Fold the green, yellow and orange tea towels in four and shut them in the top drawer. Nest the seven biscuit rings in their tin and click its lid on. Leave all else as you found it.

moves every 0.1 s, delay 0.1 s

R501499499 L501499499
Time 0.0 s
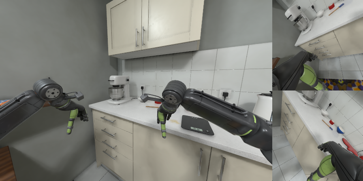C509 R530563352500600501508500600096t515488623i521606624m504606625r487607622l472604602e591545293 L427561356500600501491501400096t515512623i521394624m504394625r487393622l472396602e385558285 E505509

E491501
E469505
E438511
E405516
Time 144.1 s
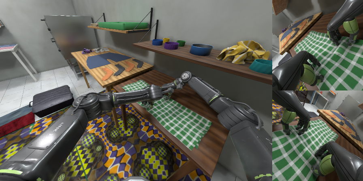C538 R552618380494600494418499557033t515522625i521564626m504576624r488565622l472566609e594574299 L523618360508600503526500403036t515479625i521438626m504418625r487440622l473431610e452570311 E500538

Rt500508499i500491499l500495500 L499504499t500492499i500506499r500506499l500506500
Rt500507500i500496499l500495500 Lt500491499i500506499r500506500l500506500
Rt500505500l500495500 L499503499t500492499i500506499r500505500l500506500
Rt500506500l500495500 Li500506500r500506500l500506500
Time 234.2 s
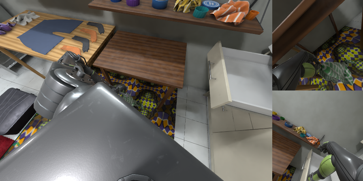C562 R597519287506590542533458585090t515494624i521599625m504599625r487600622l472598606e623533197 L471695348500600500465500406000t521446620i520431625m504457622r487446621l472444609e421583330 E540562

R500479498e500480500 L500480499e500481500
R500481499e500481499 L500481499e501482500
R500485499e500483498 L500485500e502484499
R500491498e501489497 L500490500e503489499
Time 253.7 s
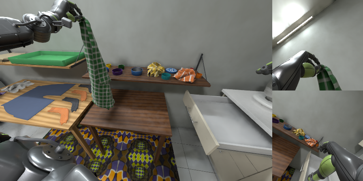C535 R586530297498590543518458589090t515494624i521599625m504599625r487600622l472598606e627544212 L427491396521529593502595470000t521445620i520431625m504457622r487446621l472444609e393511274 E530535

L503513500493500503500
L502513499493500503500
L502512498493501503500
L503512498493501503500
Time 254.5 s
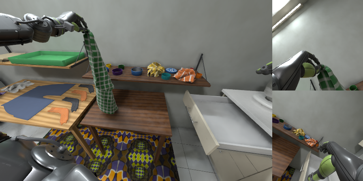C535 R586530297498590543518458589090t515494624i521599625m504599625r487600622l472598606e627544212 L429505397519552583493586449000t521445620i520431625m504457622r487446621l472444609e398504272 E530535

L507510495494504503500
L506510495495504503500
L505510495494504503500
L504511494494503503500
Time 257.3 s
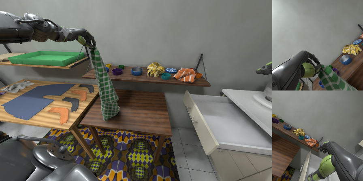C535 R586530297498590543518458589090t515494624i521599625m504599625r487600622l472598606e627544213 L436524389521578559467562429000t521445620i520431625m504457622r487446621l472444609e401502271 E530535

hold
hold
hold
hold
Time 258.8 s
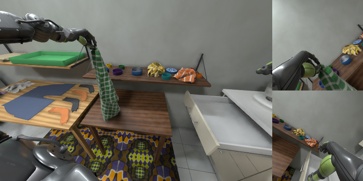C535 R586530298498590543518458589090t515494624i521599625m504599625r487600622l472598606e627544213 L438524389521578559467563430000t521445620i520431625m504457622r487446621l472444609e400501272 E530535

L514500495 B501512506
L516499493500501499500 B502514506
L518499492500502500500 B502515506
L519499492500502500500 B502515506
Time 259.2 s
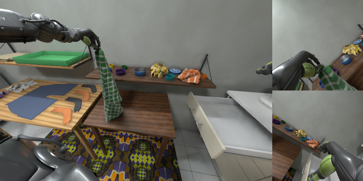C535 R586530297498590543518458589090t515494624i521599625m504599625r487600622l472598606e627544213 L445524387522578559466563430000t521445620i520431625m504457622r487446621l472444609e403499270 E530535

L519499492 B502514506
L518498492500501500500 B502513506
L516499492 B501512506
L513498493501501500500 B501511505
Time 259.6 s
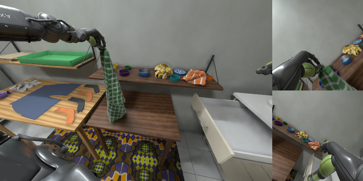C535 R586530297498590543518458589090t515494624i521599625m504599625r487600622l472598606e628544212 L453524384523578558465562430000t521445620i520431625m504457622r487446621l472444609e407495269 E530535

L510498494 B501508504
L507498496500501500500 B501505502
hold
hold
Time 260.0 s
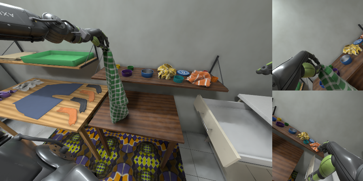C535 R586530297499590543518458589090t515494624i521599625m504599625r487600622l472598606e628544212 L457524382524578558464563431000t521445620i520431625m504457622r487446621l472444609e409494268 E530535

hold
hold
hold
hold
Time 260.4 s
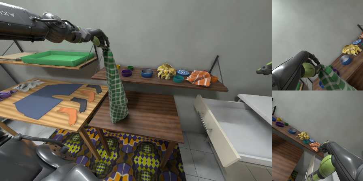C535 R586530297498590543518458589090t515494624i521599625m504599625r487600622l472598606e627544213 L457524382524578558463563431000t521445620i520431625m504457622r487446621l472444609e409494269 E530535

L499499499
hold
hold
hold
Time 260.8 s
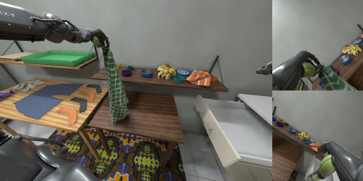C535 R586530297498590543518458589090t515494624i521599625m504599625r487600622l472598606e627544212 L457524382524578558463563431000t521445620i520431625m504457622r487446621l472444609e409494269 E530535

E497501
E481504
E454510
E429516
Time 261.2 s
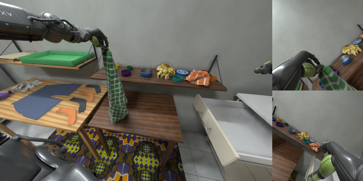C535 R586530298498590543518458589090t515494624i521599625m504599625r487600622l472598606e627544214 L456524382524578558464563431000t521445620i520431625m504457622r487446621l472444609e408494268 E530535

E420519
E433516
hold
hold
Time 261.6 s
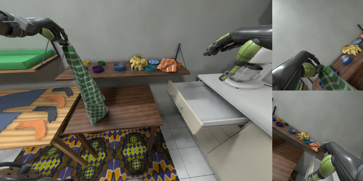C539 R560529322485590540489458590090t515494624i521599625m504599625r487600622l472598606e625542254 L411522362505578563487563423000t521445620i520431625m504457622r487446621l472444609e400492239 E512539

hold
hold
hold
hold
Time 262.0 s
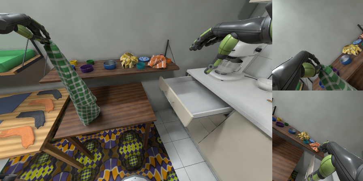C540 R554528325482590539484458589090t515494624i521599625m504599625r487600622l472598606e623542262 L402522356501578563492563422000t521445620i520431625m504457622r487446621l472444609e400492232 E508540

hold
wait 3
L499496499502499500500
L497493500503498500500
L495490501505497501500
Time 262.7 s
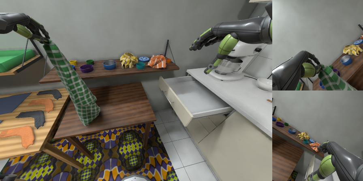C540 R554528326482590539484458589090t515494624i521599625m504599625r487600622l472598606e623542262 L402521356500577563492563423000t521445620i520431625m504457622r487446621l472444609e400492232 E508540

L494488501506496501500
L493486501508496501500
L493485502508496501500
L492485502508495501500
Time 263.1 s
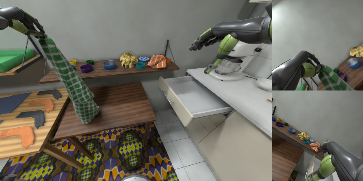C540 R554528326482590539484458589090t515494624i521599625m504599625r487600622l472598606e623542262 L399516358495570571496571430000t521445620i520431625m504457622r487446621l472444609e400492232 E508540

L492484502508495501500
L492484501508495501500
L492484500508495501500e494504499
L492485499509495501500e491507499
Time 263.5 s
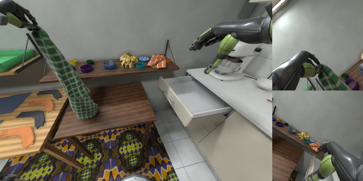C540 R554528326482590539484458589090t515494624i521599625m504599625r487600622l472598606e623542262 L395509359489562578500578438000t521445620i520431625m504457622r487446621l472444609e400492232 E508540

L491485499509495501500e491507499
L492484499508496501500e491507500
L492483498508496501500e490508499
L492485497508495501500e489510499
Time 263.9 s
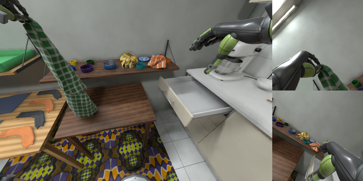C540 R554528326482590539484458589090t515494624i521599625m504599625r487600622l472598606e624542262 L391503360483552584503585448000t521445620i520431625m504457622r487446621l472444609e397495231 E508540

L492485497508495501500e488511500
L493486497508496500500e487512501
L494487497507496500500e487512502
L496489497505497501500e489511502
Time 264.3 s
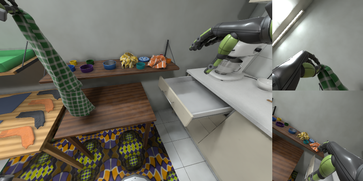C540 R554528326482590539484458589090t515494624i521599625m504599625r487600622l472598606e623542262 L387497359476542588506591458000t521445620i520431625m504457622r487446621l472444609e392499231 E508540

L497491497504498501500e492508502
L498494498e496505501
L500497498501499500500
hold
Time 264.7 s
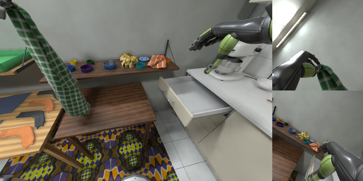C540 R554528326482590539484458589090t515494624i521599625m504599625r487600622l472598606e624541262 L385494359474538589506593463000t521445620i520431625m504457622r487446621l472444609e388502232 E508540

hold
hold
Le495504501
Le487513503
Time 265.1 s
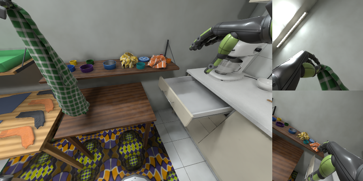C540 R554528326482590539484458589090t515494624i521599625m504599625r487600622l472598606e623542262 L385494359473538589506593463000t521445620i520431625m504457622r487446621l472444609e388502232 E508540

Le482522505
L501499499e480526507
Le480527509
Le481528510
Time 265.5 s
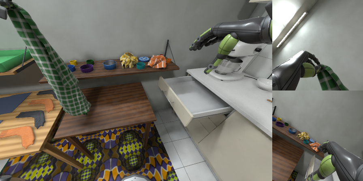C540 R554528326482590539484458589090t515494624i521599625m504599625r487600622l472598606e624542262 L385494359473538589507592463000t521445620i520431625m504457622r487446621l472444609e382510234 E508540

L501498498501501501500e482531512
Le484532515
Le486532518
L501498499e487534520
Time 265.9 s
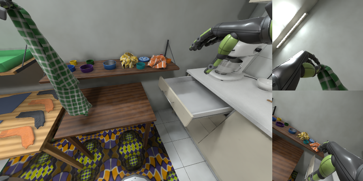C540 R554528326482590539484458589090t515494624i521599625m504599625r487600622l472598606e624542262 L385494359473537589506593463000t521445620i520431625m504457622r487446621l472444609e374523239 E508540

L502498499e490533522
Le493530521
Le496524519
Le497521515
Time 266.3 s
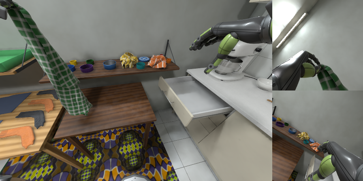C540 R554528326482590539484458589090t515494624i521599625m504599625r487600622l472598606e624542262 L385494359473537589506593463000t521445620i520431625m504457622r487446621l472444609e370537247 E508540

L502498498e499516514
Le500511511
Le500508508
L502498498
